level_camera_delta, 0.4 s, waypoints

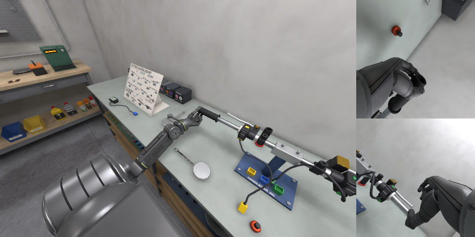R 512 311 34, 30 77 56, 37 -64 67, 31, tips 12 9 91, 13 69 91, 5 36 62, -8 34 55, -18 32 50. L 121 383 530, 65 -63 42, -46 -77 -44, 26, tips 12 -20 104, 20 -58 105, 5 -59 105, -8 -36 47, -18 -35 43. Base. Head 43 40. Camera 551, 0 64 77, 100 0 0

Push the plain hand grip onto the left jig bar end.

R500500500500500500499t500500500i500500500m500500500l500500500 L551501449501500500485t503469488i498515495m500516494r500500500l500500500 B500500500
